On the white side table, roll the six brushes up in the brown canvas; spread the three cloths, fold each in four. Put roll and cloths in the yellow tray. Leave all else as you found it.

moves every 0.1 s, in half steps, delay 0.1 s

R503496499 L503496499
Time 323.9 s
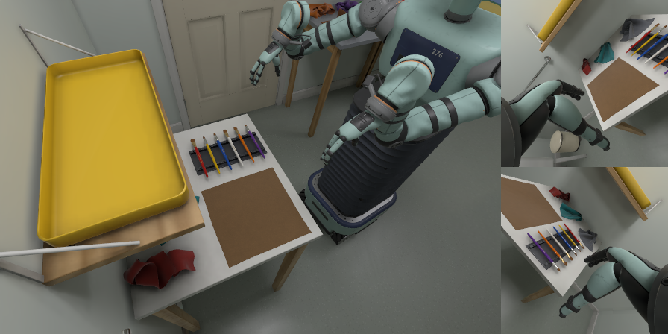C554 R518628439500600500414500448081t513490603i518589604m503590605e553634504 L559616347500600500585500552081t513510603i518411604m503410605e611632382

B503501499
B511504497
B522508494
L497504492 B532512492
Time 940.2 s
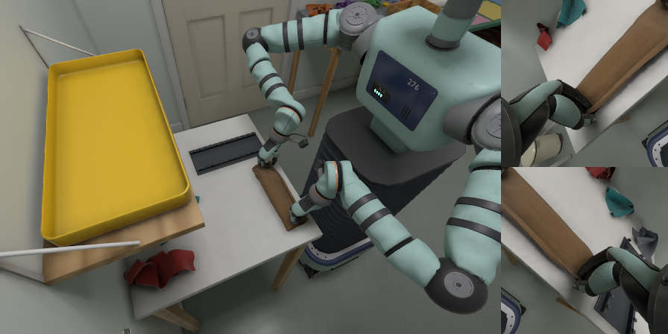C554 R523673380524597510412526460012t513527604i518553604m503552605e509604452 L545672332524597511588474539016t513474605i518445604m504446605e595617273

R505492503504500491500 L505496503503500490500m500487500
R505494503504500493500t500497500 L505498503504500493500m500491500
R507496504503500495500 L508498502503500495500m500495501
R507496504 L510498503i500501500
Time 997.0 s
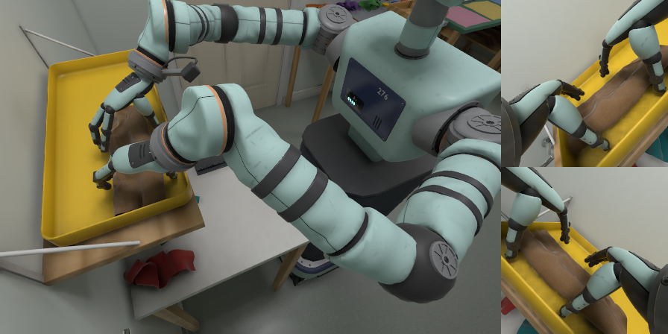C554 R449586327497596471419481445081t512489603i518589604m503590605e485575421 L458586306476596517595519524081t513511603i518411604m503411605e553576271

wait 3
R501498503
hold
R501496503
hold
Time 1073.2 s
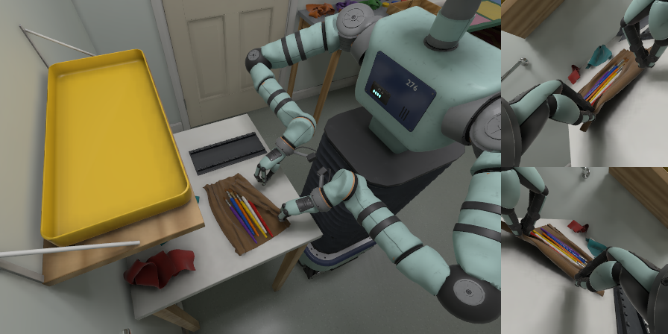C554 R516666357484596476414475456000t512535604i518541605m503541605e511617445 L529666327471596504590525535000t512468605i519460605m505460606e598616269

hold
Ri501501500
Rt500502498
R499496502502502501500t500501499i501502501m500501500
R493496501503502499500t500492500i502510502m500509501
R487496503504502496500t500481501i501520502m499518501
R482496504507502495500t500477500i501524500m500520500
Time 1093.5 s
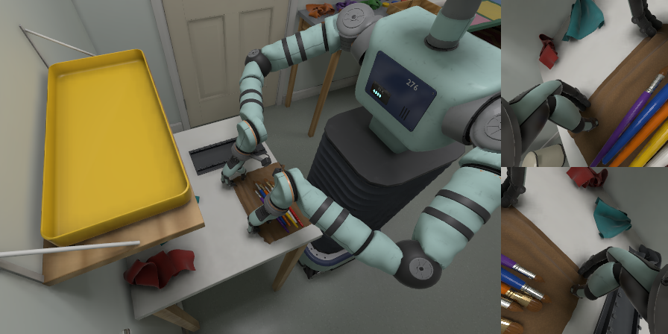C554 R494673362522597510411524460023t513521605i517555605m503557605e511616441 L514673324522597509589476540023t513479605i518444605m504443605e586625284

R488500496i501504501 L486500493i500495501
R488500496 L485500495
R489500495i501505501 L485500495i500494501m499499501
R489500495i500506500 L485500495
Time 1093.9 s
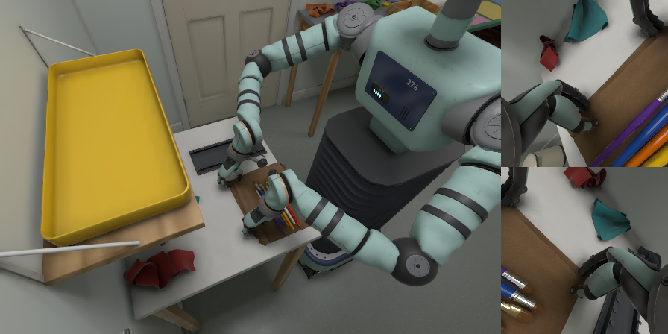C554 R492673361522597510411524460023t513521605i518556605m503557605e511616440 L511673323522597509589476540023t513479605i517444605m504443605e584625285

R490500497 L487500496
R490500497 L487502496
R491498496i500505501 L487502496i501495500m500498500
R491500496i500505501 L488500496
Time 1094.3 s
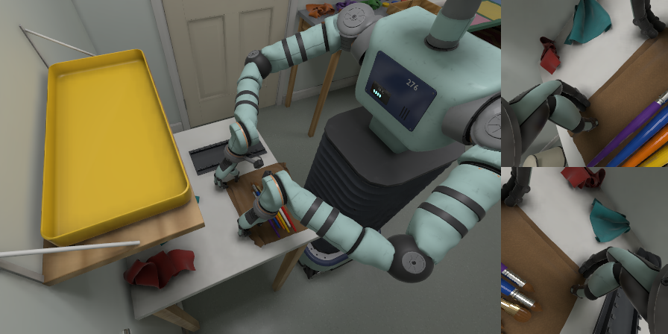C554 R489673360522597510411524460024t513521605i518558605m503557605e511616439 L507673322522597509589476540024t513479605i517443605m503443606e582624286

R492500498 L491500496i501494501
R494500499i500504501 L493500496
L494500499m501498501
R500500500
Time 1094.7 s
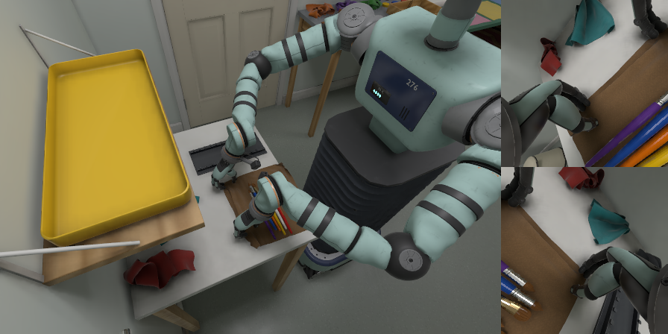C554 R487673359522597510411524460025t513521605i518558605m503557605e511615438 L505673321522597509589476540025t513479605i518442605m503442605e581623287

R500500500
Li500496501m500499500
Li500497501
Lt500501500i500496501
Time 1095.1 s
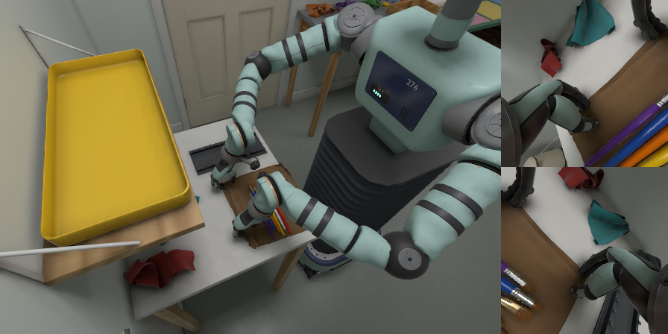C554 R487673359522597510411524460025t513521605i518558605m503557605e511615437 L504673321522597509589476540025t513479605i518441605m504442606e580623287

Ri500503501 L503496499500502500500t500506500i500490500m500494500
L504490500500506500500m500493500
L505482498499510502500t500504500i500491500m500496500
L505476498499514502500i500498500
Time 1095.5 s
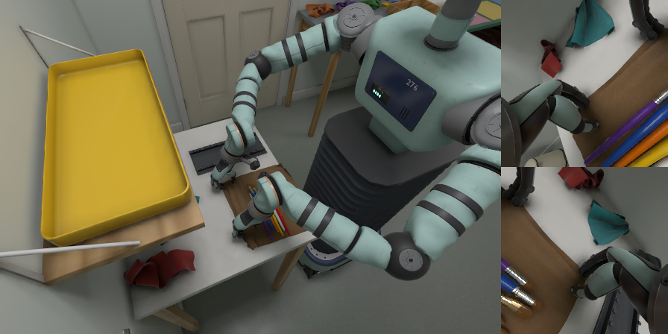C554 R487673359522597510411524460024t513521605i518558605m503557605e511615437 L505672321522597509590477538035t513483605i518435606m504437606e581623287

Ri501504501 L508476497501518503500i500503500m500501500
L508478497501520503500t500502500i500503500m500499500
L509484496499520502500t500508500i500497500m500494500
L510488494499520502500
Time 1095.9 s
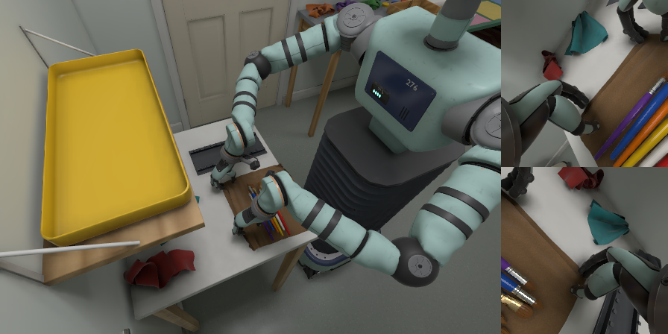C554 R487673359522597510411524460024t513521605i518558606m503557605e511615437 L506667320520598506594479526037t513484605i518434606m504436605e582621283

L512490490501522503500m500495500
L513492487501526503500
Ri500503500 L516492486499528502500
L520492483500528500500
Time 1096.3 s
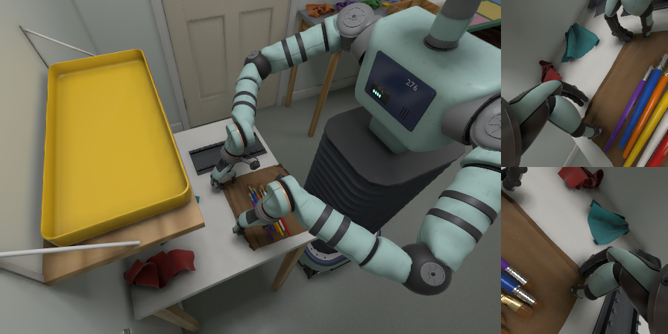C554 R487673359522597510411524460024t513521605i518558606m503557605e511615438 L508666318519598502598481509049t512492605i518430606m504430606e586620280

L521492481502530501500
L521492481501532503500
L523492480499532502500
L524494479500534500500
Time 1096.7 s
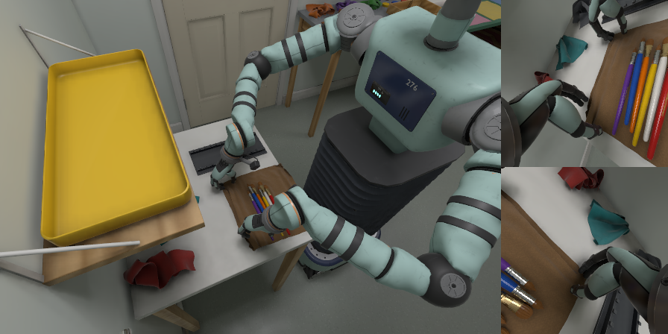C554 R487673359522597510411524460024t513521605i518558605m503557605e511615437 L512664313518598498597482486050t512492605i518430606m504430606e592619275

L524494479502534501500
L523494480502534501500
L523494480500532500500
Ri500503501 L522494482500532500500
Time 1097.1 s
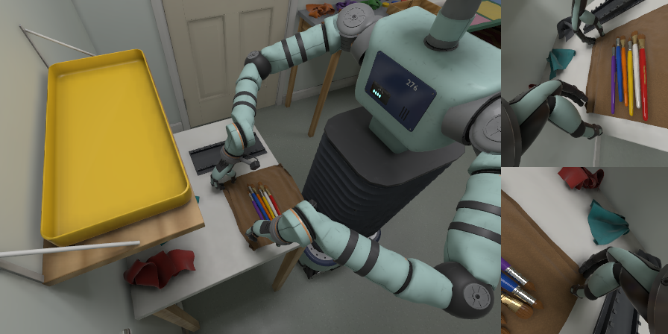C554 R487673359522597510411524460024t513521605i518558605m503557605e511615438 L517664308515599494590483461050t512492605i518430606m504430606e597618271

L521496486500532500500
L519496485500532500500
L519496489502530501500
L517498493502528501500
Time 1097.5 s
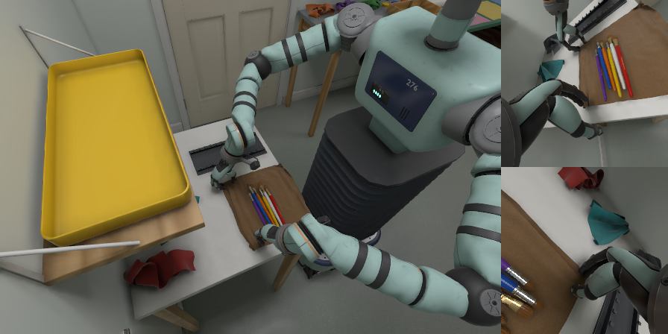C554 R487673359522597510411524460024t513521605i518558605m503557605e511615437 L521663304513599490578484440050t512492605i518430606m504430606e601616268

L514500494500528500500
L514502498500528500500
L513506500502528501500
L514510498502528501500
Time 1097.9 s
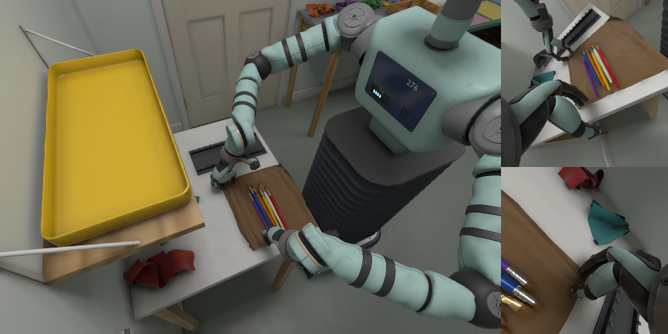C554 R487673359522597510411524460024t513521605i518558605m503557605e511615437 L525664303510599488563485424050t512492605i518430606m504430606e603616267

L515512501500526500500
L513514500500524500500
L511514501500520500500
L508512502500514500500
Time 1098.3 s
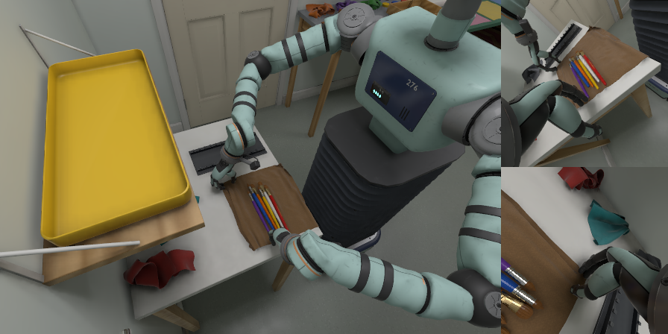C554 R487673359522597510411524460024t513521605i518558605m503557605e511615437 L527667302507599488546486412050t512492605i518430606m504430606e603618268

L504510502
Ri500503500 L501510503
L501508503
L500508504
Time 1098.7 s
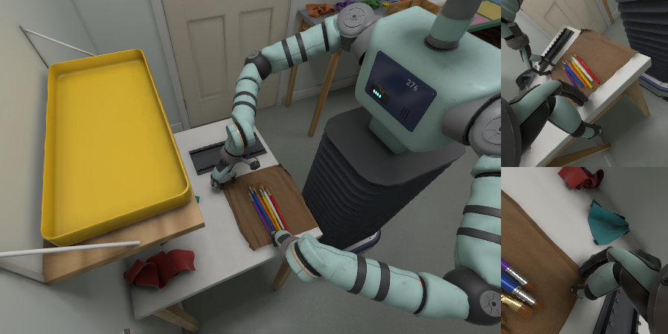C554 R487673359522597510411524460024t513521605i518558605m503557605e511615437 L528670302506599487541486410050t512492605i518430606m504430606e603619269

L500506504
L501504503
L501502503
hold
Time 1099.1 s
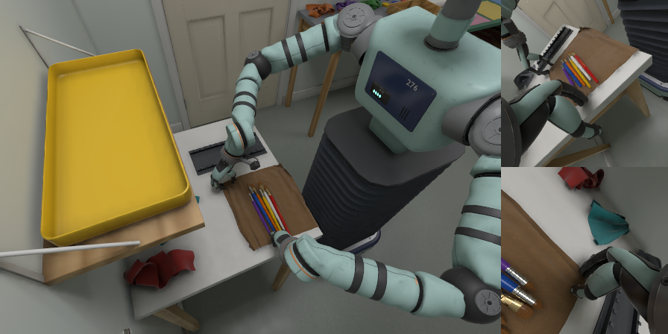C554 R487673359522597510411524460024t513521605i518558605m503557605e511615437 L528672303506599487541486410050t512492605i518430606m504430606e603620270

Ri501502501
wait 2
L500496500
L497496501
L497496501
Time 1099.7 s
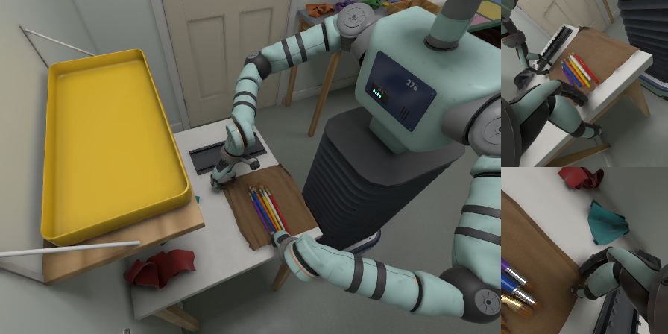C554 R487673359522597510411524460024t513521605i518558605m503557605e511615437 L528672303506599487541486410050t512492605i518430606m504430606e603620270

L496494503
Ri500503501 L497494505
L498496508
L496498512
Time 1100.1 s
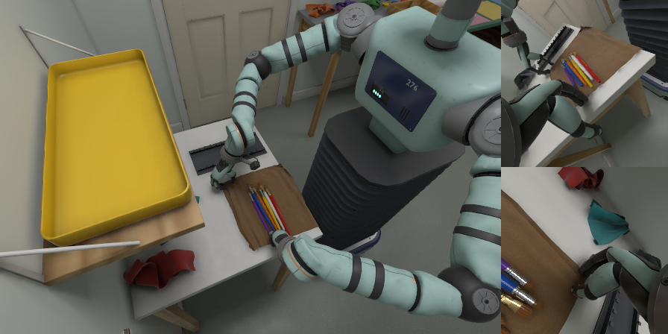C554 R487673359522597510411524460024t513521605i518557605m503557605e511615437 L527672303506599487541486410050t512492605i518430606m504430606e602620270

L495498515
Ri500503500 L494496517
L494496517
L493498519
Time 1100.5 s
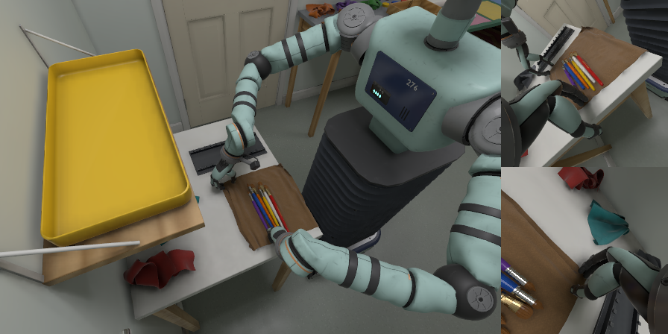C554 R487673359522597510411524460024t513521605i518557606m503557605e511615437 L526672306506599487541486410050t512492605i518430606m504430606e600621271

L493498519
L496496518
L496496516
L496496512
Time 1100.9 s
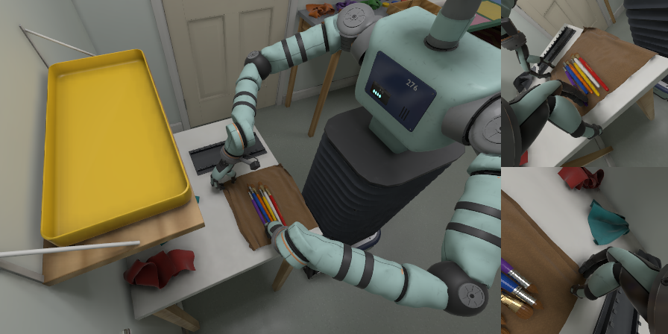C554 R487673359522597510411524460024t513521605i518558605m503557605e511615437 L524672310506599487541486410050t512492605i518430606m504430606e598621272

L496496507
L501496503
L504496496
L508496488
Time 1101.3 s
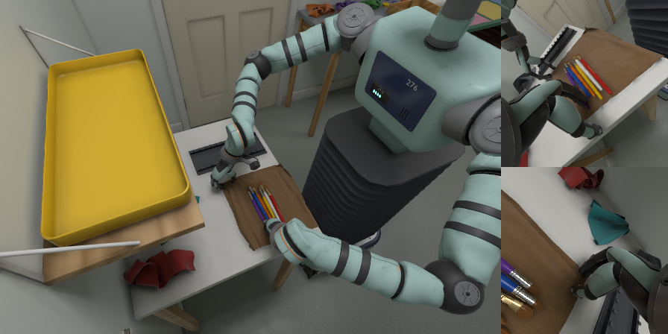C554 R487673359522597510411524460024t513521605i518558605m503557605e511615437 L523672311506599487541486410050t512492605i518430606m504430606e597621273

L513494482
L515492479
L515492479
L513494482
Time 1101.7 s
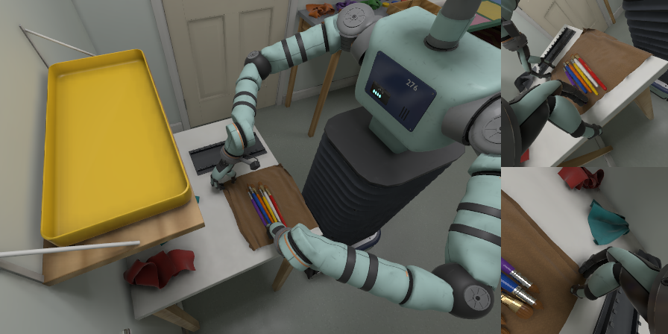C554 R487673359522597510411524460024t513521605i518558605m503557605e511615437 L526671308506599487541486410050t512492605i518430606m504430606e600620271

L513496487e511504496
L514496494
L518498500
L522502504
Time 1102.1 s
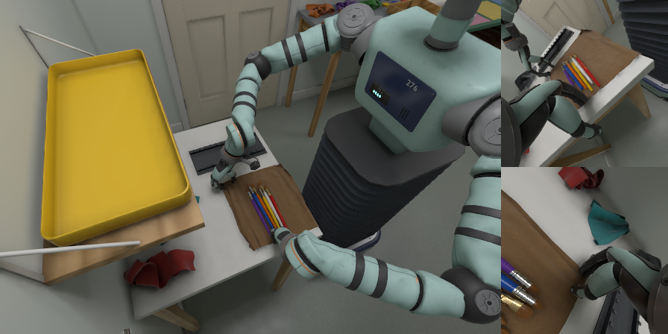C554 R487673359522597510411524460024t513521605i518558605m503557605e511615437 L529670305506599487541486410050t512492605i518430606m504430606e603620269

L525504508
Ri500502501 L523502507
L518502504
L508500506
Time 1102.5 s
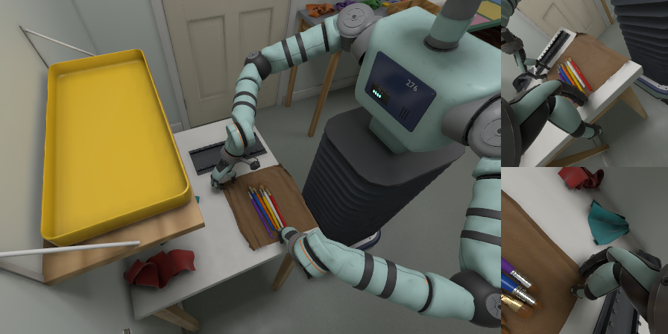C554 R487673359522597510411524460024t513521605i518558605m503557605e511615437 L534671305506599487541486410050t512492605i518430606m504430606e607621268

L501498507
L497498510
L496498513
L496496518
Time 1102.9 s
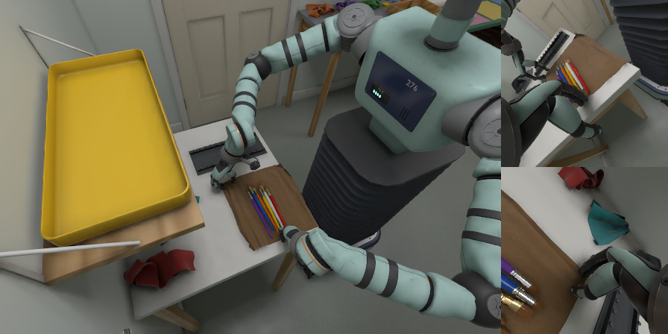C554 R487673359522597510411524460024t513521605i518557606m503557605e511615437 L534672307506599487541486410050t512492605i518430606m504430606e608621268

L494496521
Ri500503500 L492498521
L492498521
L493496519
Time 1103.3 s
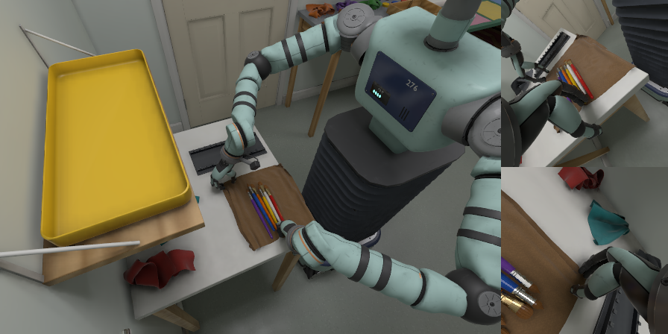C554 R487673359522597510411524460024t513521605i518557606m503557605e511615437 L533672311506599487541486410050t512492605i518430606m504430606e605622269

L494496517
L496498513
L497498510
L501496503
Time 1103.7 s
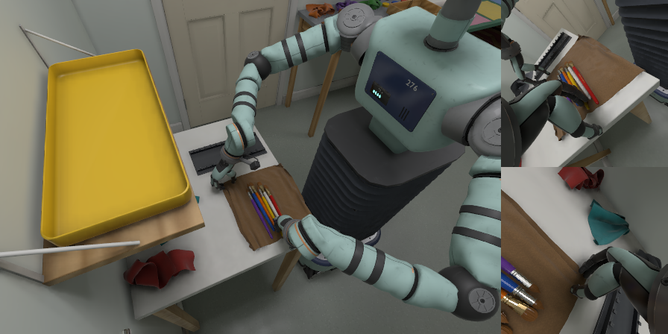C554 R487673359522597510411524460024t513521605i518558605m503557605e511615437 L531672314506599487541486410050t512492605i518430606m504430606e603623271

L504496496
L511494487
L515492483
L517494479
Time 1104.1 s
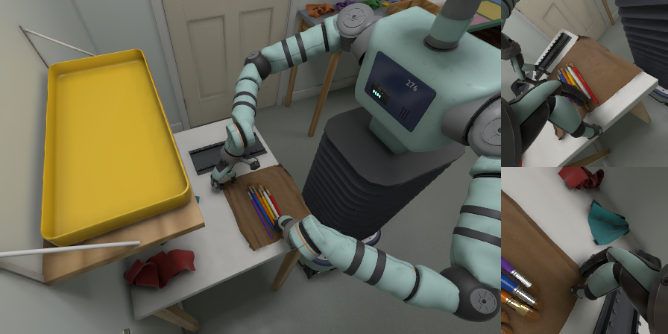C554 R487673359522597510411524460024t513521605i518558605m503557605e511615437 L532671313506599487541486410050t512492605i518430606m504430606e604622270

L516494477
L514494480
L512494486
L508494493
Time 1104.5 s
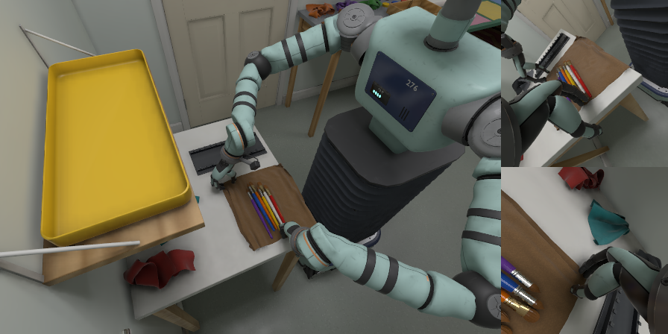C554 R487673359522597510411524460024t513521605i518558605m503557605e511615437 L535671308506599487541486410050t512492605i518430606m504430606e608620268

Ri501502501 L504496497
hold
hold
L505500503
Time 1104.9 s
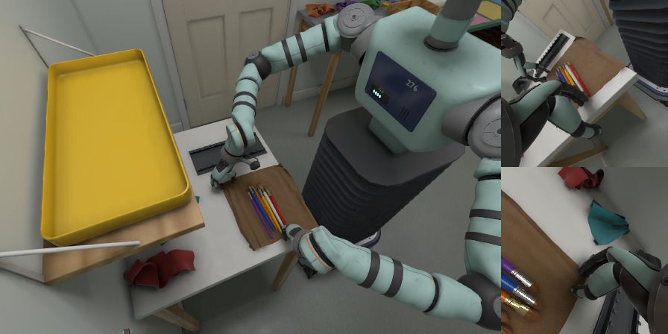C554 R487673359522597510411524460024t513521605i518557605m503557605e511615437 L536670307506599487541486410050t512492605i518430606m504430606e609620267

Ri500503501 L510502503
L513502502
L513502502
L512502504500502500500
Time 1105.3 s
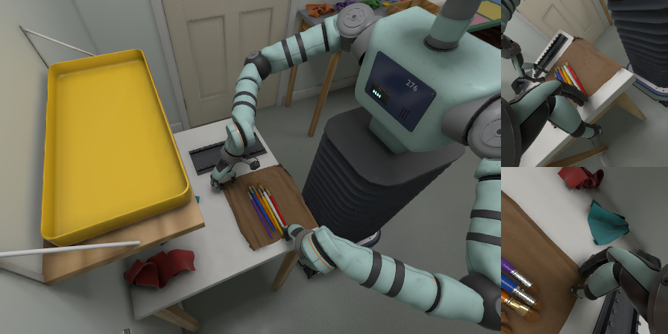C554 R487673359522597510411524460024t513521605i518557606m503557605e511615437 L538671307506599487541486410050t512492605i518430606m504430606e610620267

Ri500503500 L507500504
L503500504
L501498507
L498496513
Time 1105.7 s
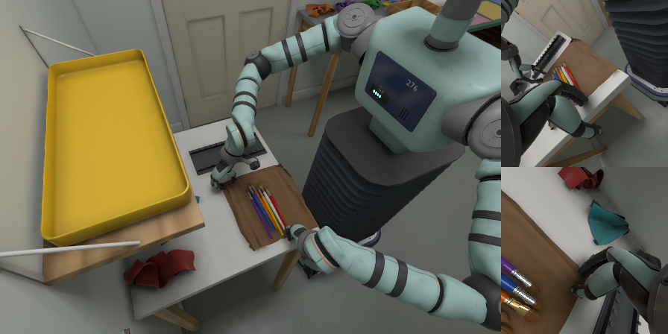C554 R487673359522597510411524460024t513521605i518557605m503557605e511615437 L539672307506599487540486409050t512492605i518430606m504430606e612621267

L494496517
L493498519
L492498521
L491496522
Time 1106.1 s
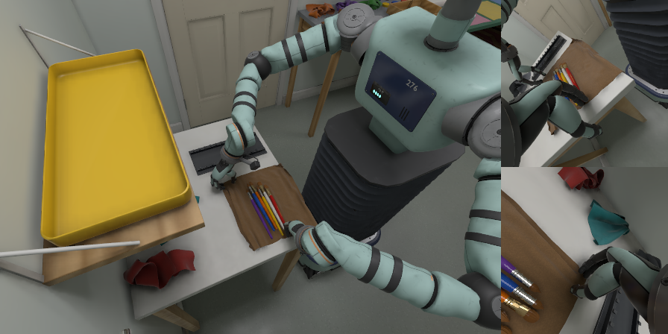C554 R487673359522597510411524460024t513521605i518558605m503557605e511615437 L538672311506599487540486409050t512492605i518430606m504430606e610621268

L492496521
L493498519
L494498517
L496496513
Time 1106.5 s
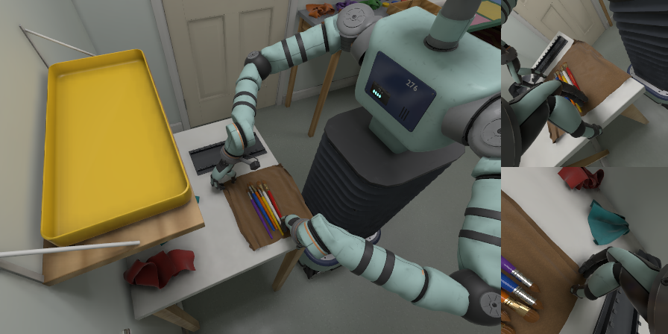C554 R487673359522597510411524460024t513521605i518558605m503557605e511615437 L536672315506599487540486409050t512492605i518430606m504430605e606622269

L498496508
L502494501
L505492494
L510488489
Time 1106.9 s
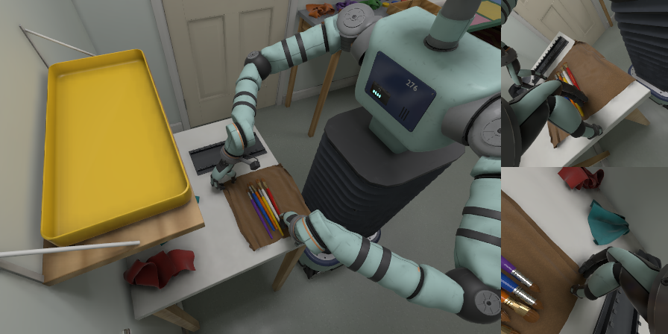C554 R487673359522597510411524460024t513521605i518558605m503557605e511615437 L535671316506599487540486409050t512492605i518430606m504430605e605622270

L512486486
L512488486
L510490489
hold
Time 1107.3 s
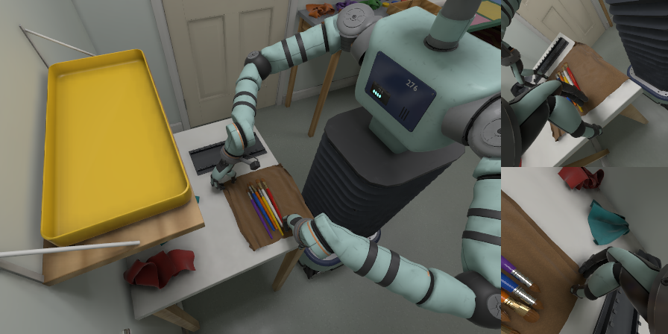C554 R487673359522597510411524460024t513521605i518558605m503557605e511615437 L537669313506599487540486409050t512492605i518430606m504430606e608620268

hold
hold
L500496496
L498498490
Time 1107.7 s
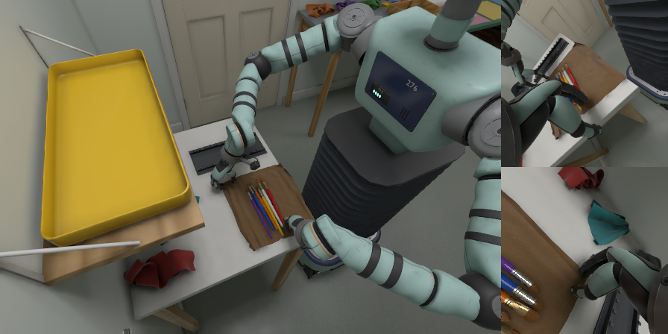C554 R487673359522597510411524460024t513521605i518558605m503557605e511615437 L538669312506599487540486409050t512492605i518430606m504430606e609620267

L496498487
L495500484
L493500483
L493500483
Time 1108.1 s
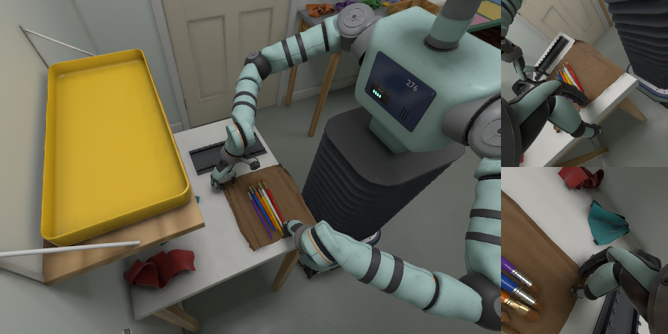C554 R487673359522597510411524460024t513521605i518558605m503557605e511615437 L537669309506599487540486409050t512492605i518430606m504430606e609619267

L493500487
L491502491
L492504494
L493506496
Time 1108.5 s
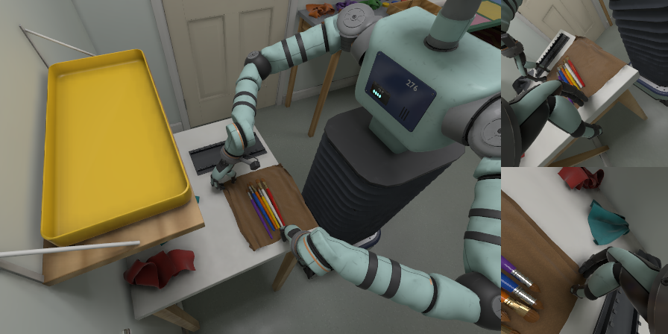C554 R487673359522597510411524460024t513521605i518558605m503557605e511615437 L534670306506599487540486409050t512492605i518430606m504430606e608619267

L494506499
L495504502
L496502504
L496498507
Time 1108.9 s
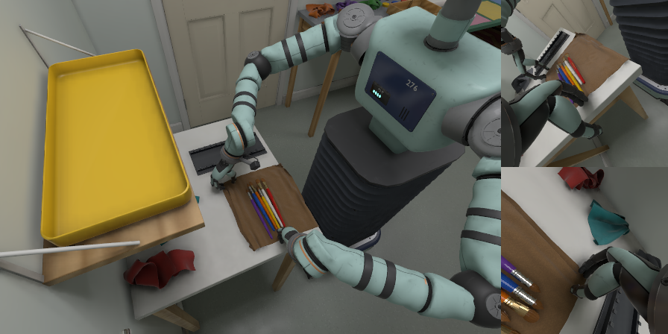C554 R487673359522597510411524460024t513521605i518558605m503557605e511615437 L533672306506599487540486409050t512492605i518430606m504430606e607620268

L497496510e496510509
L496498512e494512508
L495498515e490506506
L493498519
